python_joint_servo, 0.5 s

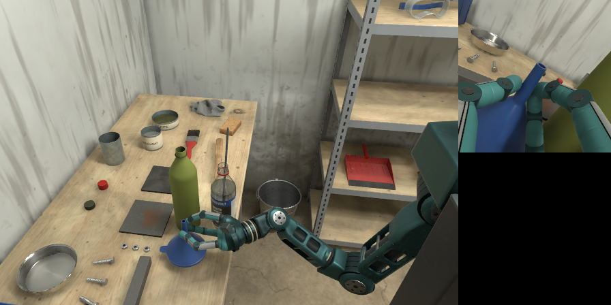R joints -74 11 109 69 -59 35, 116 565 122, 5 100 0, 100 -5 3, 10, tips 0 -25 153, 6 3 152, -6 3 152. Torso joints 620. Camera -454 365 820, 79 12 -60, 15 -99 0
arm.servo_j([-1.293, 0.190, 1.895, 1.198, -1.026, 0.606])
arm.gripper.move(0.010)
arm.move_thumb(0.000, -0.025, 0.153)
arm.move_index(0.006, 0.003, 0.152)
arm.move_middle(-0.006, 0.003, 0.152)
torso.move(0.620)

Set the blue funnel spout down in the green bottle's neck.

arm.servo_j([-1.461, 0.264, 2.067, 0.703, -1.195, 0.697])
arm.gripper.move(0.000)
arm.move_thumb(0.000, -0.014, 0.148)
arm.move_index(-0.006, -0.003, 0.144)
arm.move_middle(0.009, -0.005, 0.143)
